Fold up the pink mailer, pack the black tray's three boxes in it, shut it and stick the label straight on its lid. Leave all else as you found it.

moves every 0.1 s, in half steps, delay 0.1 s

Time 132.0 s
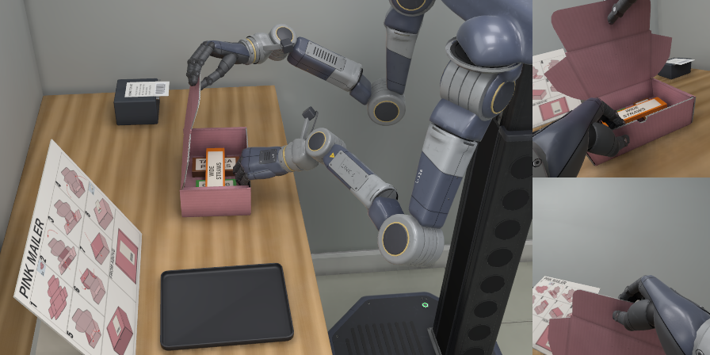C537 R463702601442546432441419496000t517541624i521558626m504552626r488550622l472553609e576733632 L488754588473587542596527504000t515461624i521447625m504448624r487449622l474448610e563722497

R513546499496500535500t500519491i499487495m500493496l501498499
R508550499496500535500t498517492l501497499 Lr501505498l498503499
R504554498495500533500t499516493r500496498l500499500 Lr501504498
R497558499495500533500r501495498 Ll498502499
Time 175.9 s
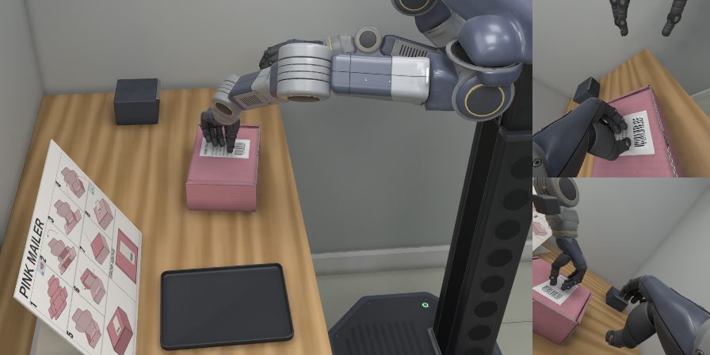C537 R505722641442582503418442503065t515507625i521586626m504587625r488587622l473589609e628713621 L476745606501600503531503405013t515468624i521439625m504439625r487439622l473437609e514651524

L509478476
L528474483t500500501
R504496498 L558490507t501501500
L556508517
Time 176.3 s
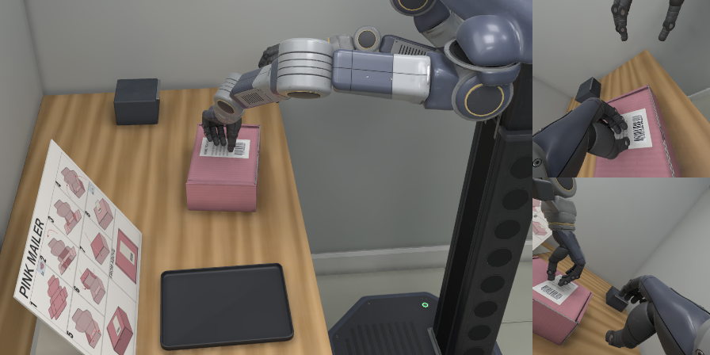C537 R505722641443582502418443503065t515507625i521586626m504587625r488587622l473589609e628713621 L480742603501600503531503405012t514466625i521439625m504439625r487439622l473437609e515644522

L526514510
L505516502
L500518500
L500512500
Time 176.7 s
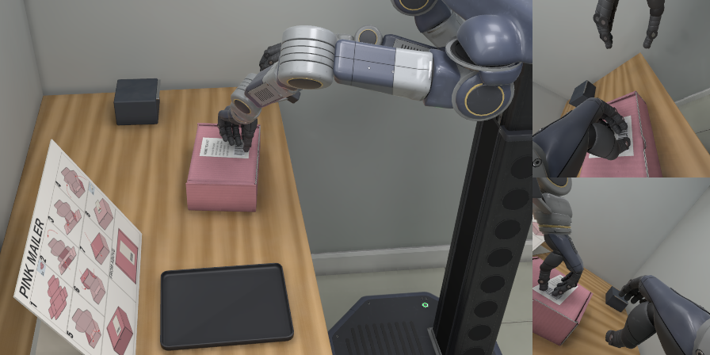C537 R505721641443582502418442503065t515507625i521586626m504587625r488587622l473589609e628713621 L485745606501600503530503405013t515467624i521439625m504439625r487439622l473437609e514645524

hold
hold
hold
hold
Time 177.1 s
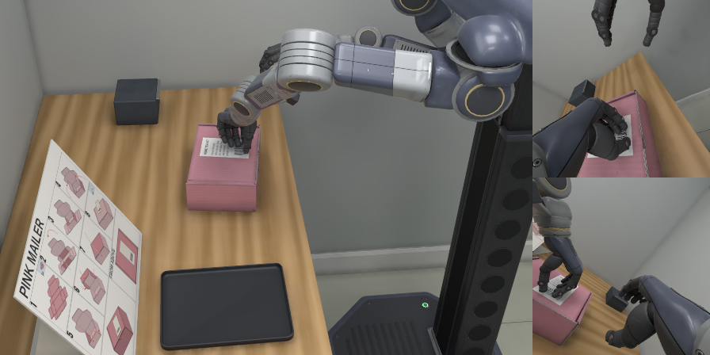C537 R505721641443582502418442503065t515507625i521586626m504587625r488587622l473589609e628713621 L485745606501600503531503405013t515467624i521439625m504439625r487439622l473437609e514646524

hold
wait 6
L502486495
L501454488
L502446490
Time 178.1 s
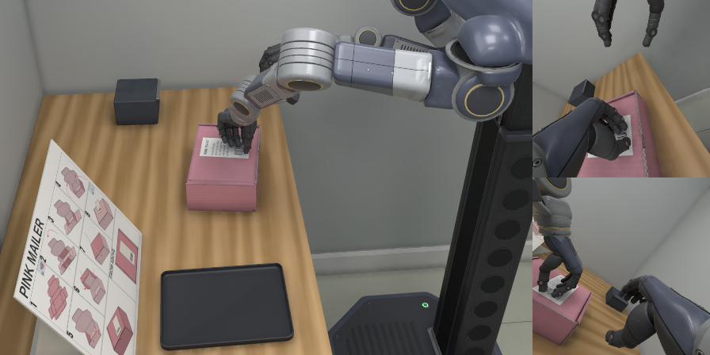C537 R505722641443582502418443503065t515507625i521586626m504587625r488587622l473589609e628713621 L485741605501600503531503405013t515467624i521439625m504439625r487439622l473437609e515642523

L504472494
L504494498
hold
hold
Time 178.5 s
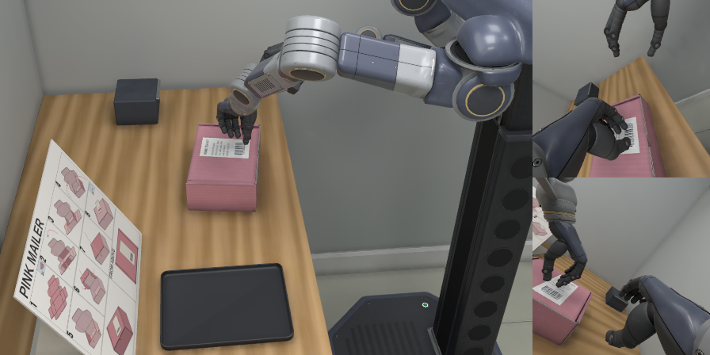C537 R505721641442582503418442503065t515507625i521586626m504587625r488587622l473589609e628713621 L485738604501600503531503405013t515467624i521439625m504439625r487439622l473437609e516639522

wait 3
R504498498
hold
hold
R502500499 L501496497t500501500m500499500r500499500l500499500
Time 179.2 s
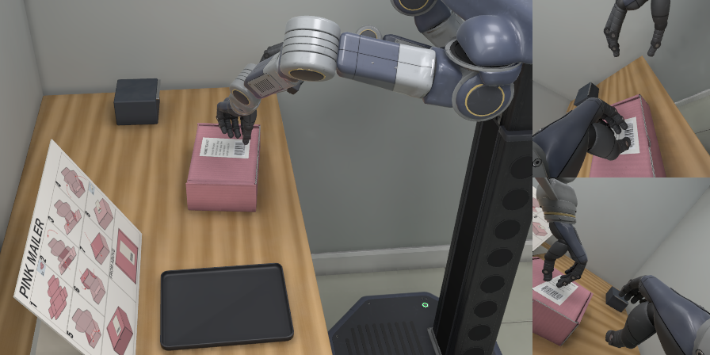C537 R505721641443582502418442503065t515507625i521586626m504587625r488587622l473589609e628713621 L485738604501600503530503405013t515467624i521439625m504439625r487439622l473437609e516639522

L501480487500496500500t500509500i500491500m500491500r500491500l500491500
L500462476503494501500t500518500i500483500m500486500r500484500l500487501
L498456466503492501500t500524500i500478500m500481500r500479500l498477500
L496458456501490502500i500483500m500484500r500486500l500483499
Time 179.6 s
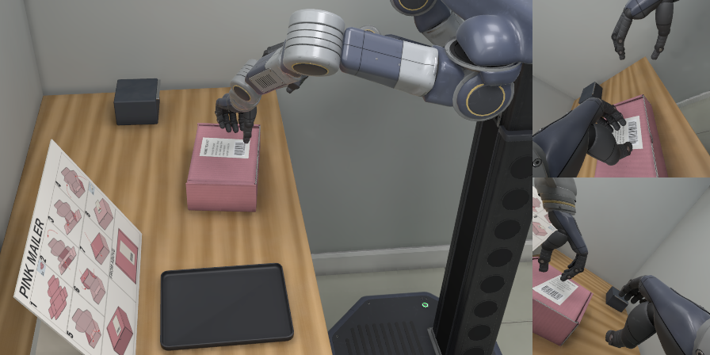C537 R505721641443582502418442503065t515507625i521586626m504587625r488587622l473589609e628713621 L485731600500600504534504406045t515484625i521423626m504425625r487423622l472421611e518633517

L494462448501490502500m500488500r500490499
L494466442503490501500l501497499
L492470432503492501500r500497500
L490472423501492502500e526494425
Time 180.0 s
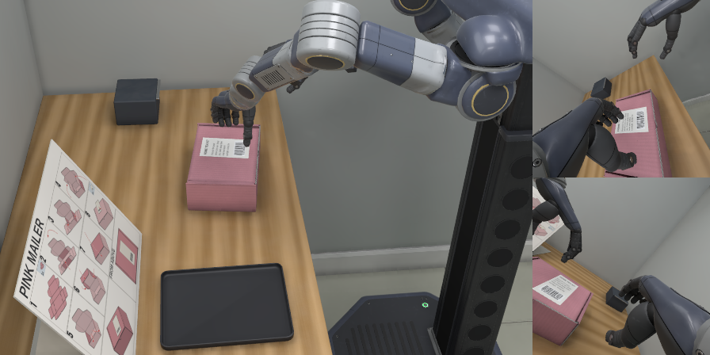C537 R505721641443582502418442503065t515507625i521586626m504587625r488587622l473589609e628713621 L482723584498600506542506409065t515493624i521414626m504413625r487413622l473411609e523626506

L491476416501490502500e531506416
L490482408503490501500e536518408
L487488401503492501500e541536401
L485494402501492502500e544542411
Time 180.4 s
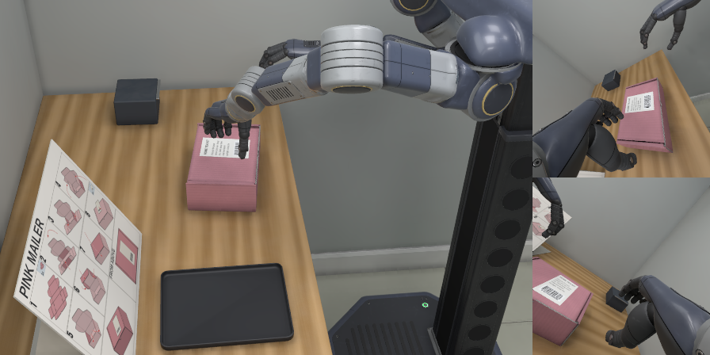C537 R505721641442582502418442503065t515507625i521586626m504587625r488587622l473589609e628713621 L480719566496600507547508412065t515493624i521413626m504413625r487412622l473411609e531630486

L490496439
L499498483
hold
hold
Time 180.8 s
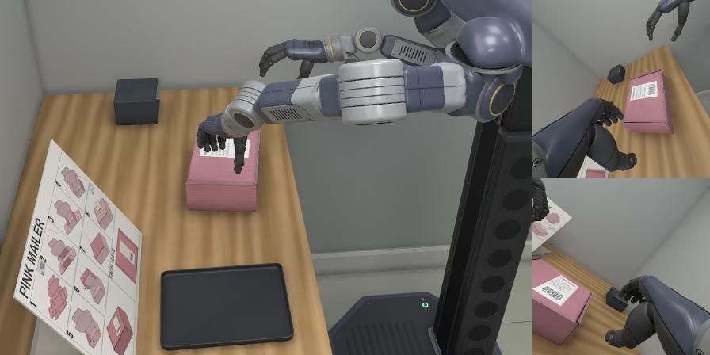C537 R505721641442582503418442503065t515507625i521586626m504587625r488587622l473589609e628713621 L478719558496600507549509413065t515493624i521413626m504413625r487412622l473411609e535633479

hold
hold
hold
hold
